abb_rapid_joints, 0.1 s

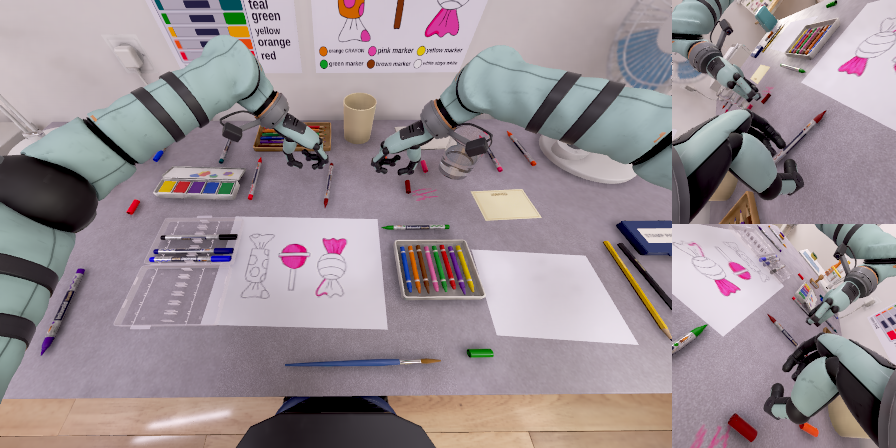R joints 106 62 -77 82 142 -69 -29, 637 -120 47, 0 1 -100, 10 99 1, 10, tips 14 23 90, 15 56 91, 5 37 62. L joints 101 45 -61 67 139 -88 -30, 655 58 47, 0 0 -100, 10 100 0, 10, tips 14 -24 90, 14 -55 92, 6 -37 62. Torso joints 63. Base. Head 0 33. Camera 291 -3 385, 55 0 -84, 0 -100 0
T_ROB_R: MoveAbsJ [106.0,61.8,-77.0,82.5,141.5,-69.5,-29.3], vmax, fine, tool0;
T_ROB_R: g_MoveTo 10.4;
T_ROB_R: Set_thumb [14.5,23.2,90.3];
T_ROB_R: Set_index [14.8,55.7,91.3];
T_ROB_R: Set_middle [5.2,36.7,62.4];
T_ROB_L: MoveAbsJ [101.2,45.0,-61.2,66.6,138.5,-88.2,-30.0], vmax, fine, tool0;
T_ROB_L: g_MoveTo 9.6;
T_ROB_L: Set_thumb [14.3,-23.7,90.2];
T_ROB_L: Set_index [14.4,-54.9,91.8];
T_ROB_L: Set_middle [5.5,-36.9,62.3];
Set_torso [63.2];
Set_base [0.0,0.0,0.0];
Set_head [-0.1,33.0];

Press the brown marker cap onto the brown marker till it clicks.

T_ROB_R: MoveAbsJ [106.2,61.6,-77.2,82.6,141.3,-69.4,-28.9], vmax, fine, tool0;
T_ROB_R: g_MoveTo 9.9;
T_ROB_R: Set_thumb [13.9,23.5,90.1];
T_ROB_R: Set_index [14.9,55.5,91.9];
T_ROB_R: Set_middle [5.2,36.7,62.5];
T_ROB_L: MoveAbsJ [101.0,45.3,-61.1,66.9,138.6,-88.1,-30.1], vmax, fine, tool0;
T_ROB_L: g_MoveTo 9.8;
T_ROB_L: Set_thumb [14.3,-23.9,90.2];
T_ROB_L: Set_index [14.4,-55.0,91.0];
T_ROB_L: Set_middle [5.5,-36.9,62.4];
Set_base [5.9,-29.5,0.0];
